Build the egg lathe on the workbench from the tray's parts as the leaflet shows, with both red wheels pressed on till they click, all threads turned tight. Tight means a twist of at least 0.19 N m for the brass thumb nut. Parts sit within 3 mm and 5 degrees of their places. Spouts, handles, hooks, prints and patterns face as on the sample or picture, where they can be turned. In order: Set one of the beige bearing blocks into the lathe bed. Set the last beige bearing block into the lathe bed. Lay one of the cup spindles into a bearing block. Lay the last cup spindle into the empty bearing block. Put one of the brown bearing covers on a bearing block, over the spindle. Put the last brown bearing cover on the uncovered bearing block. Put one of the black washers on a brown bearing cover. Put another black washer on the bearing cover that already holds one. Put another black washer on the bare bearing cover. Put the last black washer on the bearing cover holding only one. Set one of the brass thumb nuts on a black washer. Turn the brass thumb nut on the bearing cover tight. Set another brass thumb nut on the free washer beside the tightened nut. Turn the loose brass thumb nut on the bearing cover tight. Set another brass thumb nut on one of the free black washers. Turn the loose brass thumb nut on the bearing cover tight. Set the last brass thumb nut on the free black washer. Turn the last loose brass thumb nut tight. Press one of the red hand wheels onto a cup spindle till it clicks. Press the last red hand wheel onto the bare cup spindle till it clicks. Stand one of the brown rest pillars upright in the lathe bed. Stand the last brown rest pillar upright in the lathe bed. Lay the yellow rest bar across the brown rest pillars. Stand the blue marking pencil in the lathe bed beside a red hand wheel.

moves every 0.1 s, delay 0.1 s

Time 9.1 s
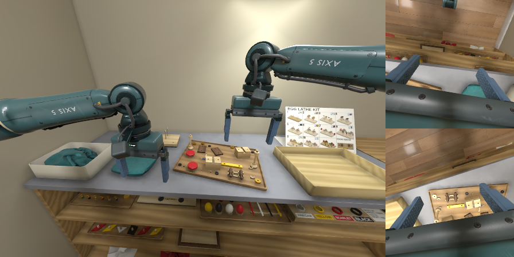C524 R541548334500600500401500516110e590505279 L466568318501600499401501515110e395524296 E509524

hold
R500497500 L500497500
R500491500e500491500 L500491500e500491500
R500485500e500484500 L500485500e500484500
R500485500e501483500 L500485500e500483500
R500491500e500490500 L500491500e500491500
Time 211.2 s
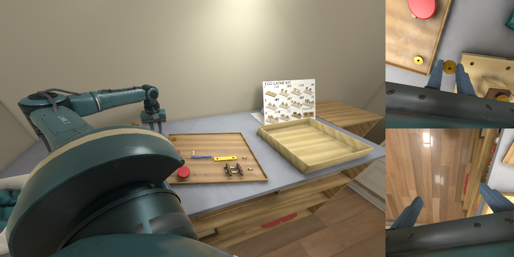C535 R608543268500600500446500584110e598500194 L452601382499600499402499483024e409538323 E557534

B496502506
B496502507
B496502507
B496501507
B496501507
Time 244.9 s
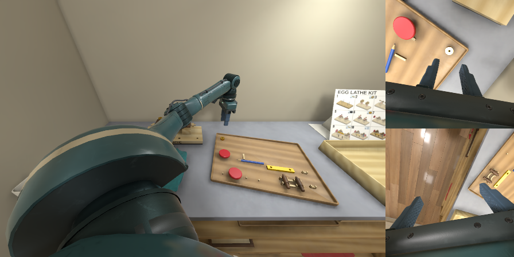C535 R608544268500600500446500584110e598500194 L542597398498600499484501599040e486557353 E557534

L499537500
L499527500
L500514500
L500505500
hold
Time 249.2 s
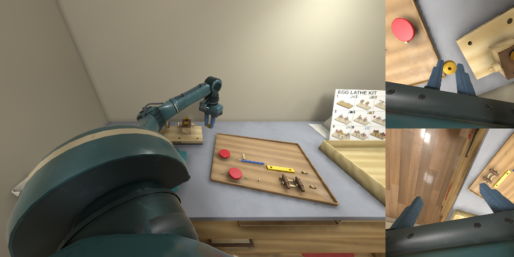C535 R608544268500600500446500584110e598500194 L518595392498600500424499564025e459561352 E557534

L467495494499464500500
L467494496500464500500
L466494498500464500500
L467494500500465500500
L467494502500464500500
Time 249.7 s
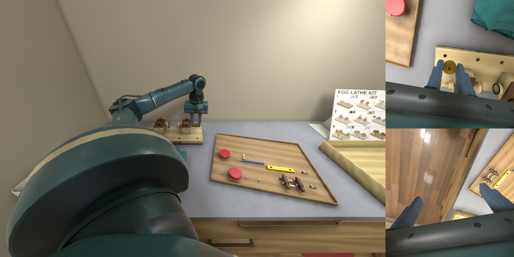C535 R608544268500600500446500584110e598500194 L500592389498600499400498504025e440550348 E557534

L467494504500464500500e478458486
L467494505500464500500e481466485
L467494508500464500500e486470486
L467495509500465500500e489477488
L468495511500465500500e491483489
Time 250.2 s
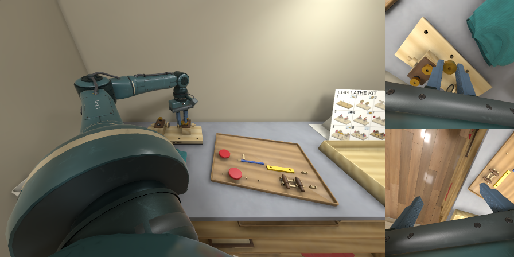C535 R608544268500600500446500584110e598500194 L483590391499600499419498442025e429530341 E557534

L469494513500465500500e494485491
L469495513500465500500e496487493
L469495514500465500500e496491494
L463496517501467501500
L459499520500471501500
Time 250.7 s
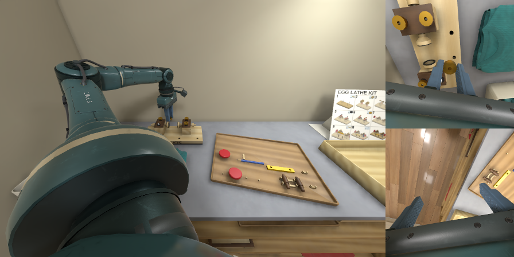C535 R608544268500600500446500584110e598500194 L466587398499600499471499404025e425523336 E557534

L461509518500482500500
L469519514500493500500
L483523508
L494522503
L500514500
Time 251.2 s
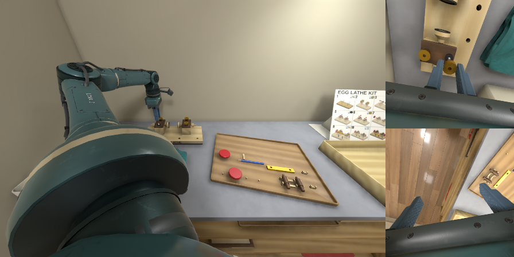C535 R608544268500600500446500584110e598500194 L449592406499600499500499400025e425524337 E557534

hold
hold
hold
L500501500
L500502500
L500504500500499500500
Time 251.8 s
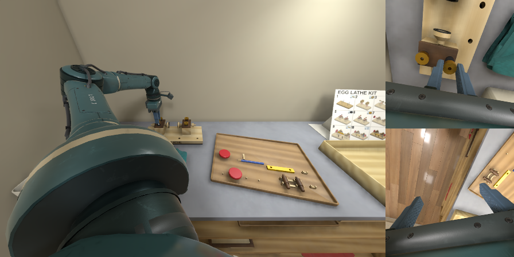C535 R608544268500600500446500584110e598500194 L449596406499600499499499400025e425525337 E557534

L500504500
L500504500
L500504500
L500505500
L500505500
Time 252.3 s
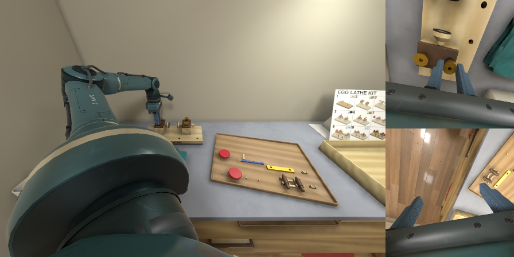C534 R608544268500600500446500584110e598500194 L449598406499600499500499400025e425526337 E557534

L500503500
hold
hold
L500501500500518500500
L500500500500537500500
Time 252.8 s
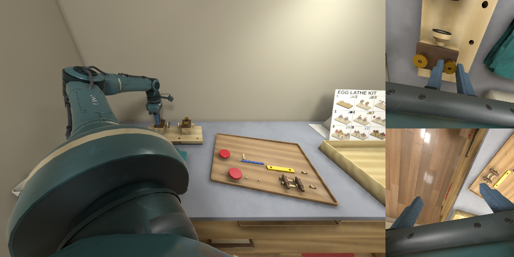C534 R608544268500600500446500584110e598500194 L449599406499600499498499400024e426526338 E557534

L500500500500548500500
L500500500500552500500
L500500500500555500500
L500500500500555500500
L500500500500555500500
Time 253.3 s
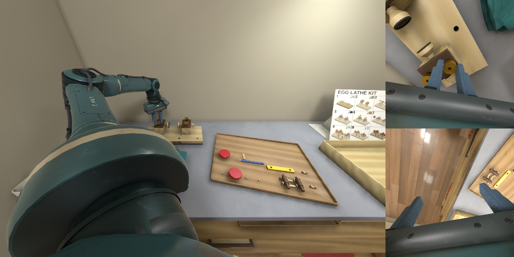C535 R608544268500600500446500584110e598500194 L449599406499600499419499441024e425527337 E557534

L500500500500555500500
L500500500500556500500
L500500500500555500500
L500500500500555500500
L500500500500556500500
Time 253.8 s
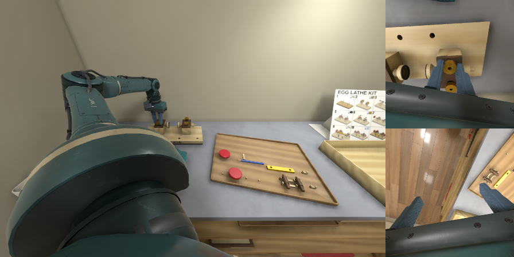C535 R608544268500600500446500584110e598500194 L449599406499600499407500537024e424529337 E557534

L500500500500556500500
L500500500500556500500
L500500500500555500500
L500500500500555500500
L500500500500556500500
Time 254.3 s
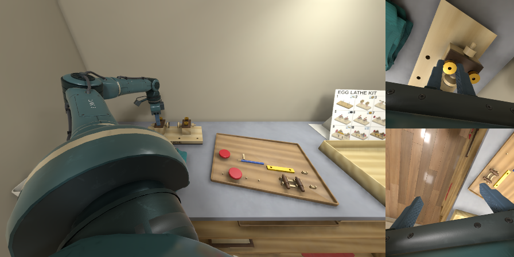C535 R608544268500600500446500584110e598500194 L449599406499600499483501599024e424530337 E557534

L500500500500556500500
L500500500500555500500
L500500500500555500500
L500500500500556500500
L500500500500556500500
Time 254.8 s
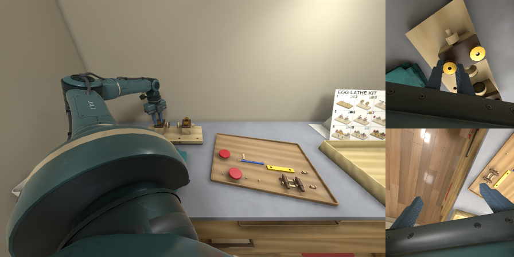C535 R608544268500600500446500584110e598500194 L449599406499600499575501566024e423531337 E557534

L500500500500556500500
L500500500500551500500
L500500500500532500500
L500500500500513500500
hold
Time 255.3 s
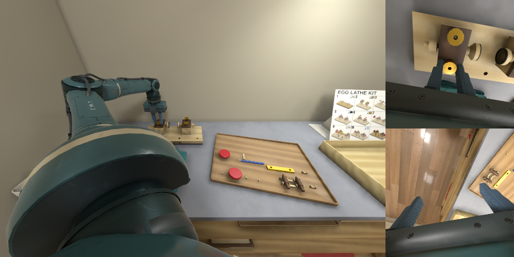C535 R608544268500600500446500584110e598500194 L449599406499600499600501492024e423532337 E557534

hold
L500500500500482500513
L500501500500464500500
L500501500500452500500
L500500500500448500500
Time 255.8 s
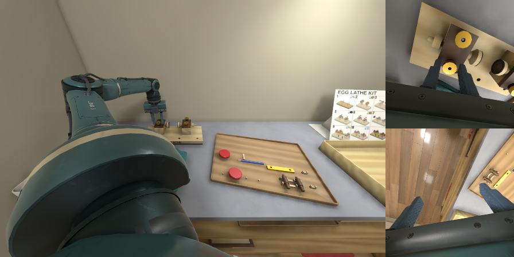C535 R608544268500600500446500584110e598500194 L449600406499600499597501525037e423531337 E557534

L500500499500446500500
L500500499500445500500
L500500500500444500500
L500500500500444500500
L500500500500444500500
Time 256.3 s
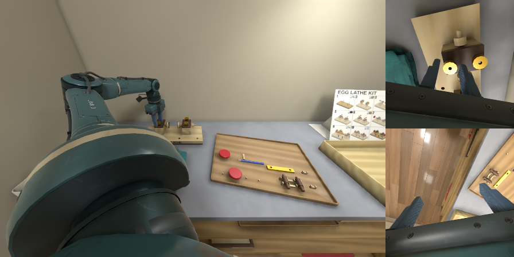C535 R608544268500600500446500584110e598500194 L449600406499600499531501595037e424530337 E557534

L500500500499445500500
L500500500500445500500
L500500500500445500500
L500500500500444500500
L500500500500444500500
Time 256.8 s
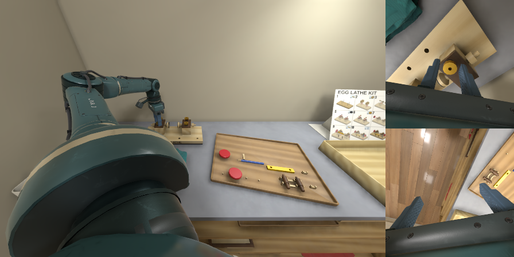C535 R608544268500600500446500584110e598500194 L449600405499600499436500576037e424529337 E557534

L500500500500445500500
L499500500500445500500
L500500500500444500500
L500500500500444500500
L500500500500444500500
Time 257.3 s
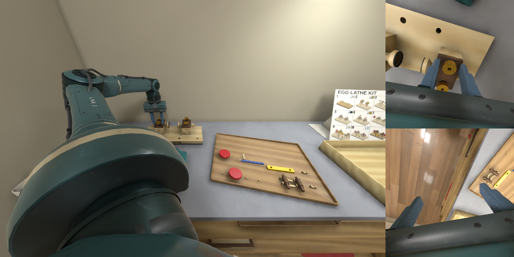C535 R608544268500600500446500584110e598500194 L449600405499600499401499485037e425528337 E557534

L500500500500445500500
L500500500500445500500
L500500500500445500500
L500500500500445500500
L500500500500444500500
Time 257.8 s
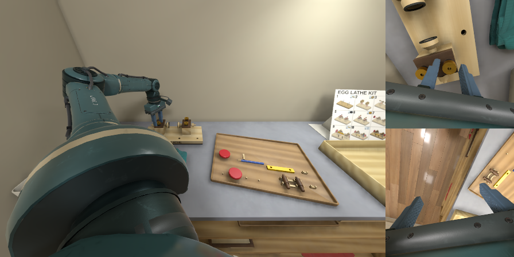C535 R608544268500600500446500584110e598500194 L449600406499600499460498408037e425527338 E557534

L500500500500444500500
L500500500500445500500
L500500500500445500500
L500500501500448500463
L500500500500467500500
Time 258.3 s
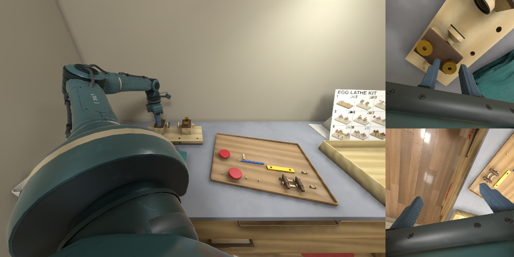C535 R608544268500600500446500584110e598500194 L449600406499600499557499418037e426525338 E557534

L500500500500488501500
hold
L500500500500503500500
L500500500500518500500
L500500500500535500500
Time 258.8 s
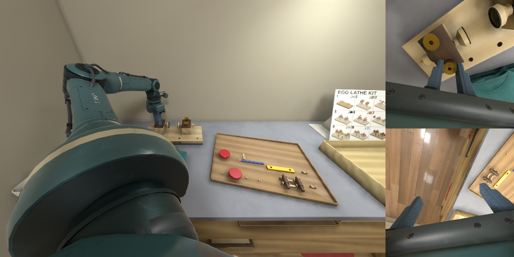C535 R608544268500600500446500584110e598500194 L449600406499600499569500427025e427524338 E557534

L500500500500547500500
L500500500500552500500
L500500500500555500500
L500500500500555500500
L500500500500555499500
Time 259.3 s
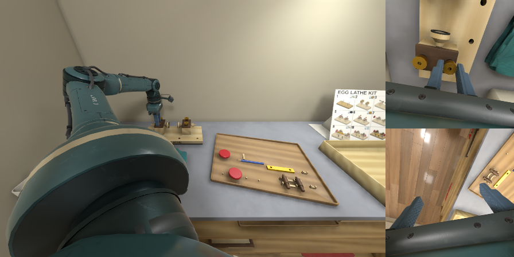C535 R608544268500600500446500584110e598500194 L449600406499600499486499401025e426526338 E557534

L500500500500555499500
L500500500500555500500
L500500500500555500500
L500500500500556500500
L500500500500556500500
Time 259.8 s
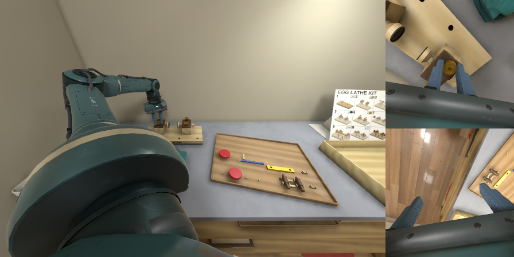C535 R608544268500600500446500584110e598500194 L449600406499600499409499459025e425528337 E557534

L500500500500556500500
L500500500500555500500
L500500500500555500500
L500500500500556500500
L500500500500556500500
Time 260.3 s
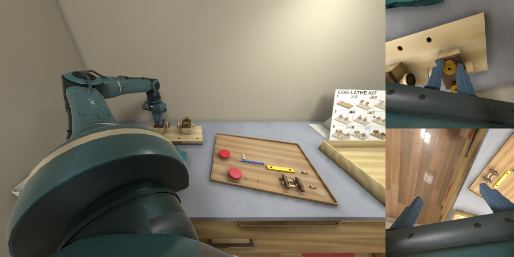C535 R608544268500600500446500584110e598500194 L449600406499600499417500556025e424529337 E557534

L500500500500555500500
L500500500500555500500
L500500500500555500500
L500500500500556500500
L500500500500556500500
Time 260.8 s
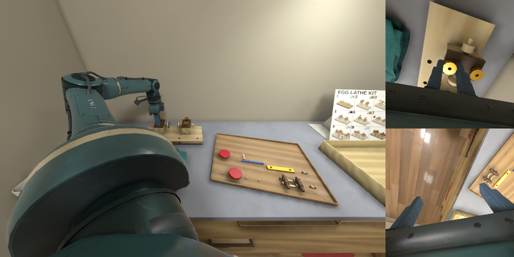C535 R608544268500600500446500584110e598500194 L449600406499600499504501600025e424530337 E557534

L500500500500555500500
L500500500500555500500
L500500500500555500500
L500500500500555500500
L500500500500556500500
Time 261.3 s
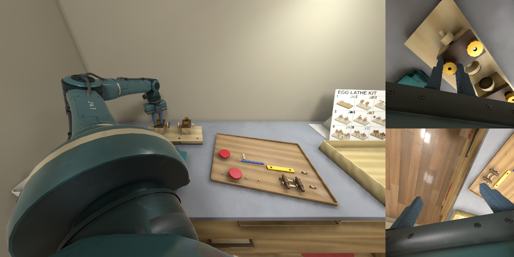C535 R608544268500600500446500584110e598500194 L449600406499600499587501549025e424531337 E557534

L500500500500552500500
L500500500500533500500
L500500500500513500500
hold
hold
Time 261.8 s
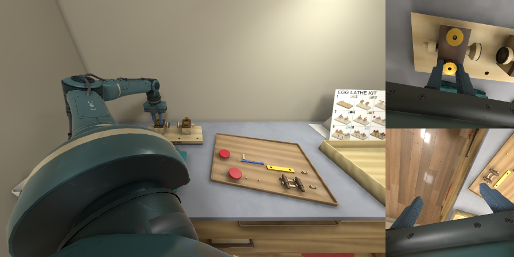C535 R608544268500600500446500584110e598500194 L449600406499600499600501491025e423532337 E557534

L500499500500482501513
L500499500500463501500
L500500500500452500500
L500500500500448500500
L500500500500445500500
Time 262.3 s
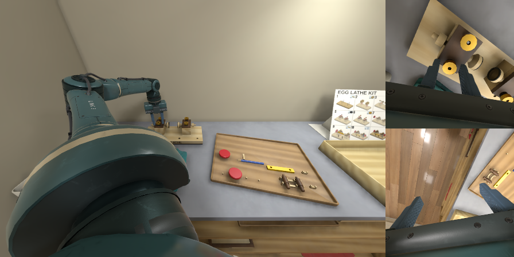C535 R608544268500600500446500584110e598500194 L449600406499600499590501543038e424531337 E557534

L500500500500444500500
L500500500500444500500
L500500500500445500500
L499500500500445500500
L499500500500445500500
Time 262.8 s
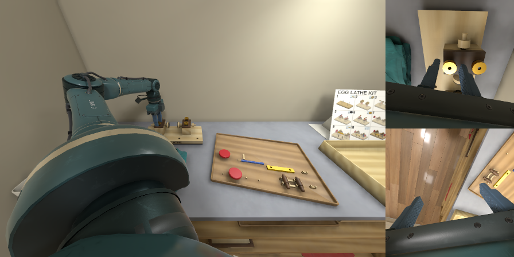C535 R608544268500600500446500584110e598500194 L449600406499600499511501599038e424530337 E557534

L500500500500445500500
L501500500500445500500
L500500500500445500500
L500500500500444500500
L500500500500444500500
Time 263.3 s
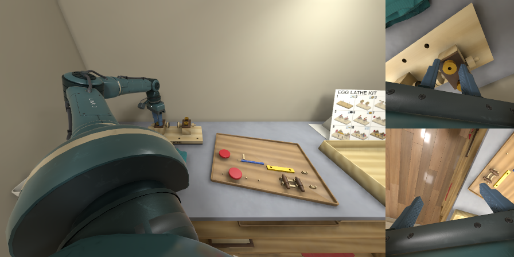C535 R608544268500600500446500584110e598500194 L449600406499600499422500562038e424529337 E557534

L500500500500445500500
L500500500500445500500
L500500500500444500500
L500500500500445500500
L500500500500445500500
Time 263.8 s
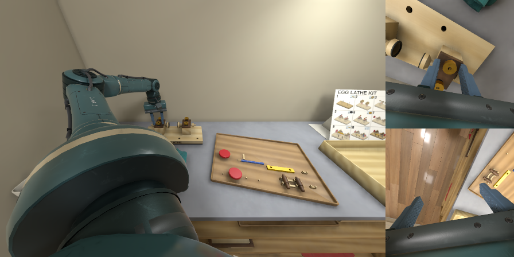C535 R608544268500600500446500584110e598500194 L449600406499600499406499466038e425528337 E557534

L500500500500445500500
L500500500500445500500
L500500500500445500500
L500500500500445500500
L500500500500445500500
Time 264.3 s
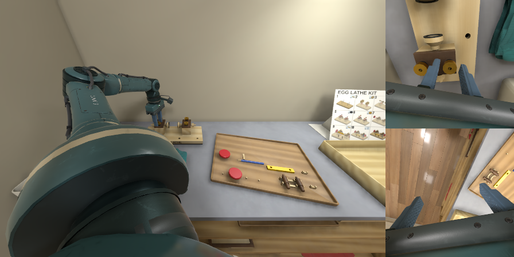C535 R608544268500600500446500584110e598500194 L449600406499600499479499402038e426526338 E557534

L500500500500445500500
L500500500500444500500
L500500500500448500462
L500500500500467500500
hold
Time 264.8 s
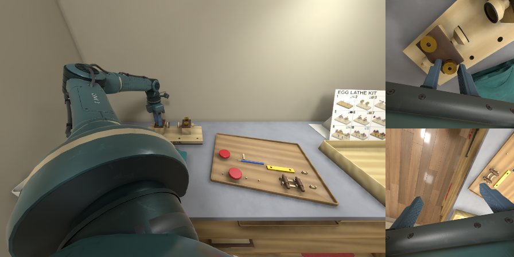C535 R608544268500600500446500584110e598500194 L449600406499600499568500427028e426525338 E557534

hold
L500500500500503500500
L500500500500518500500
L500500500500535500500
L500500500500547500500
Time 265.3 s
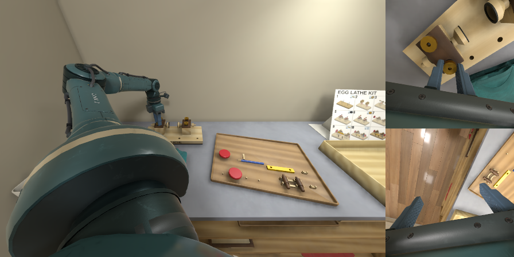C535 R608544268500600500446500584110e598500194 L449600406499600499558499418024e426525338 E557534

L500500500500552500500
L500500500500554500500
L500500500500555500500
L500500500500555500500
L500500500500555500500
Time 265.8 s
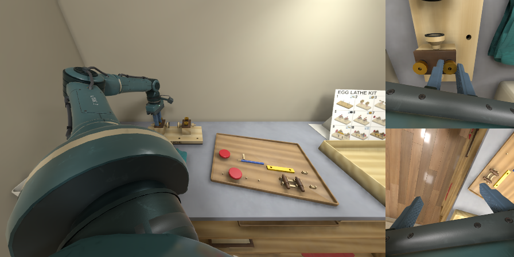C535 R608544268500600500446500584110e598500194 L449600406499600499466498406024e426527338 E557534

L500500500500555500500
L500500500500556500500
L500500500500556500500
L500500500500556500500
L500500500500555500500
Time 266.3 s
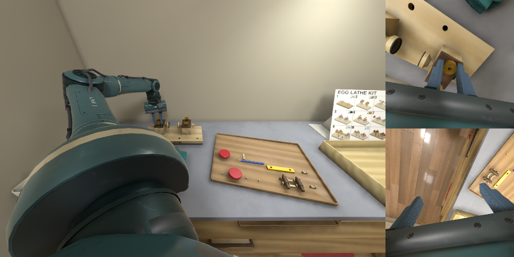C535 R608544268500600500446500584110e598500194 L449600406499600499402499480024e425528337 E557534

L500500500500555500500
L500500500500556500500
L500500500499555500500
L500500500499555500500
L500500500500556500500
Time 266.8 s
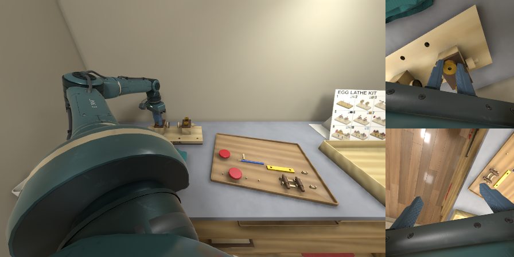C535 R608544268500600500446500584110e598500194 L449600406499600499431500572024e424529337 E557534

L500500500500556499500
L500500500500555499500
L500500500500555500500
L500500500500556500500
L500500500500556500500
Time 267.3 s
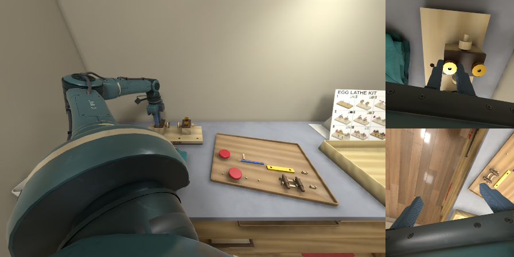C535 R608544268500600500446500584110e598500194 L449600406499600499525501597024e424530337 E557534

L500500500500555500500
L500500500500556500500
L500500500500555500500
L500500500500555500500
L500500500500552500500
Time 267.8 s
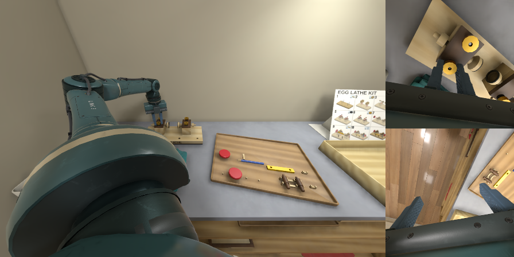C535 R608544268500600500446500584110e598500194 L449600406499600499595501530024e424531337 E557534

L500500500500534500500
hold
hold
hold
L500500500500483500513
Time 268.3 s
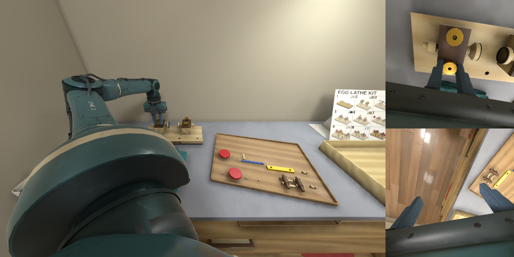C535 R608544268500600500446500584110e598500194 L449600406499600499600501491024e423532337 E557534

L500500500500465500500
L500500500500454500500
L500499500500449500500
L500499500500448500500
L499500500500447500500
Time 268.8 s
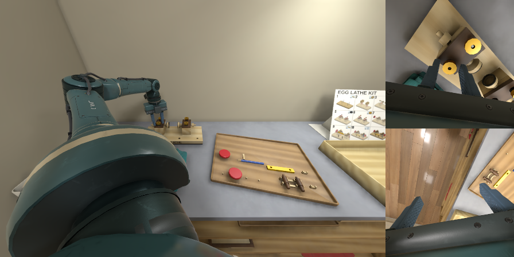C535 R608544268500600500446500584110e598500194 L449600406499600499581501558037e424531337 E557534

L500501500500447500500
L500500500500447500500
L500500500500447500500
L500500500500447500500
L500500500500447500500
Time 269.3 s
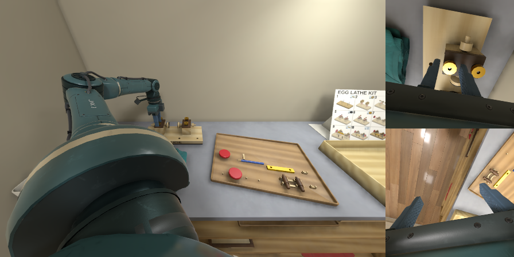C535 R608544268500600500446500584110e598500194 L449600406499600499498501600037e424530337 E557534

L500500500500447500500
L500500500500447500500
L500500500500447500500
L500500500500447500500
L500500500500447500500
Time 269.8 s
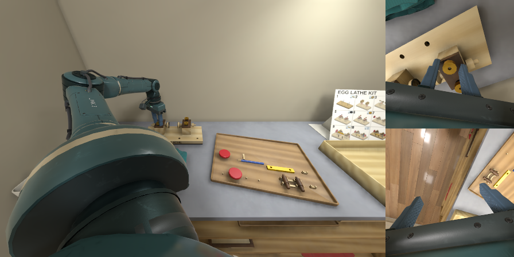C535 R608544268500600500446500584110e598500194 L449600406499600499416500554037e424529337 E557534

L500500500500447500500
L500500500500447500500
L500500500500446500500
L500500500500447500500
L500500500500447500500
